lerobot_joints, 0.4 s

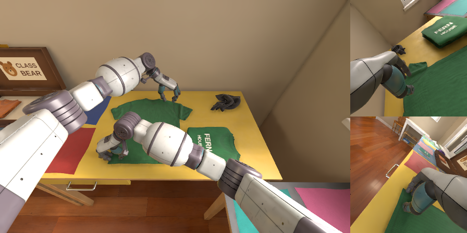R joints 63 5 -65 92 51 -69 -22, 533 296 761, 0 0 -100, 0 100 0, 34, tips 21 30 153, 30 85 154, 6 85 154. L joints 93 20 -72 53 101 -68 -68, 874 38 837, 1 0 -100, -1 100 0, 32, tips 21 -32 153, 30 -84 154, 6 -84 154. Torso joints 466. Base. Head 0 48. Camera 202 0 1423, 67 0 -74, 0 -100 0
{"right_j1.pos": 63.5, "right_j2.pos": 4.6, "right_j3.pos": -65.0, "right_j4.pos": 92.3, "right_j5.pos": 51.2, "right_j6.pos": -69.2, "right_j7.pos": -22.0, "right_grip.pos": 29, "right_thumb_x.pos": 20.8, "right_thumb_y.pos": 30.4, "right_thumb_z.pos": 153.1, "right_index_x.pos": 29.7, "right_index_y.pos": 85.1, "right_index_z.pos": 154.3, "right_middle_x.pos": 6.0, "right_middle_y.pos": 84.7, "right_middle_z.pos": 154.0, "left_j1.pos": 92.7, "left_j2.pos": 20.2, "left_j3.pos": -71.9, "left_j4.pos": 52.7, "left_j5.pos": 101.4, "left_j6.pos": -68.0, "left_j7.pos": -67.6, "left_grip.pos": 27, "left_thumb_x.pos": 21.4, "left_thumb_y.pos": -32.1, "left_thumb_z.pos": 153.0, "left_index_x.pos": 30.0, "left_index_y.pos": -84.1, "left_index_z.pos": 154.2, "left_middle_x.pos": 5.5, "left_middle_y.pos": -84.3, "left_middle_z.pos": 154.3, "t1.pos": 465.6, "forward.pos": 0.0, "left.pos": 0.0, "turn_left.pos": 0.0, "pan.pos": 0.1, "tilt.pos": 48.0}

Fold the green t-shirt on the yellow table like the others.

{"right_j1.pos": 63.4, "right_j2.pos": 4.7, "right_j3.pos": -65.1, "right_j4.pos": 92.2, "right_j5.pos": 51.2, "right_j6.pos": -69.1, "right_j7.pos": -22.1, "right_grip.pos": 14, "right_thumb_x.pos": 22.0, "right_thumb_y.pos": 43.0, "right_thumb_z.pos": 150.9, "right_index_x.pos": 29.7, "right_index_y.pos": 79.3, "right_index_z.pos": 153.5, "right_middle_x.pos": 6.0, "right_middle_y.pos": 81.7, "right_middle_z.pos": 154.0, "left_j1.pos": 92.7, "left_j2.pos": 28.3, "left_j3.pos": -71.1, "left_j4.pos": 55.9, "left_j5.pos": 104.8, "left_j6.pos": -71.4, "left_j7.pos": -71.6, "left_grip.pos": 27, "left_thumb_x.pos": 21.5, "left_thumb_y.pos": -31.6, "left_thumb_z.pos": 153.0, "left_index_x.pos": 30.0, "left_index_y.pos": -84.0, "left_index_z.pos": 154.1, "left_middle_x.pos": 5.6, "left_middle_y.pos": -83.6, "left_middle_z.pos": 154.1, "t1.pos": 465.8, "forward.pos": 0.1, "left.pos": 0.0, "turn_left.pos": 0.0, "pan.pos": 0.2, "tilt.pos": 48.0}
